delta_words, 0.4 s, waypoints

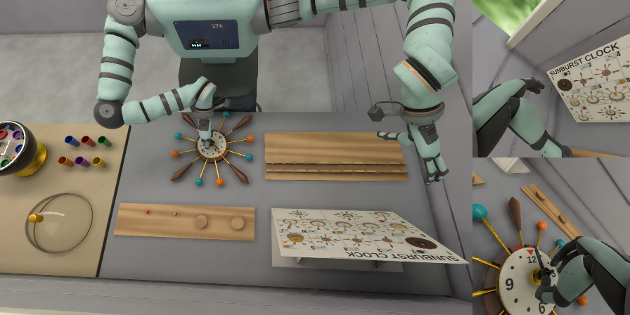R -149 814 380, 0 100 0, -16 0 -99, 11, tips 15 23 90, 15 56 91, 5 37 62. L 340 518 187, 0 100 0, -57 0 82, 81, tips 13 28 92, 18 -107 92, 4 -108 93. Base. Camera 1619, -6 93 36, 100 6 0

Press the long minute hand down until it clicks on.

R down 6 tipaway 0 open 1t500499500i500500500m500500500 L right 0 tipaway 0t500500500i500500500m500500500 B500500500
